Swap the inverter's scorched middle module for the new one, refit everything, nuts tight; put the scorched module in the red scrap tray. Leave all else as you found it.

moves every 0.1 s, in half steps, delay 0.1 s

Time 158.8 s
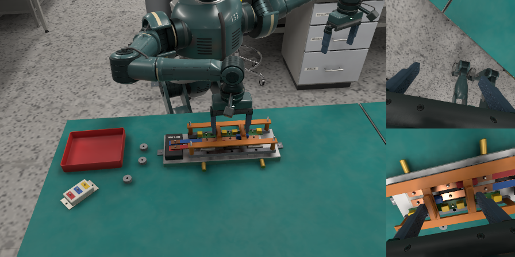C542 R520678439500600500400500495087e446625453 L618650515500600500412500453110e634618585

hold
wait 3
R500488500
R500478502
R500468502
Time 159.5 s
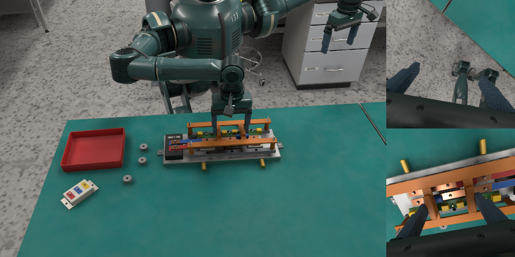C542 R520678439500600500400500495086e446625453 L618650515500600500412500453110e634618585

R500466500
R500466500
R500466500
R500466500
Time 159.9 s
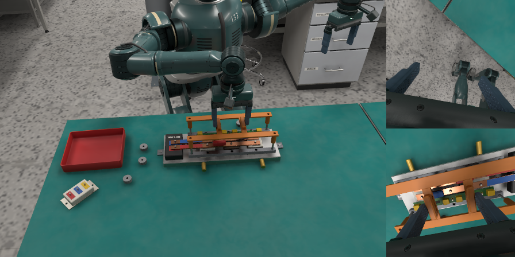C542 R520670439500600500400500495086e446623454 L618650515500600500412500453110e634618585

R500464500
R500458498
R496452492
R485460473
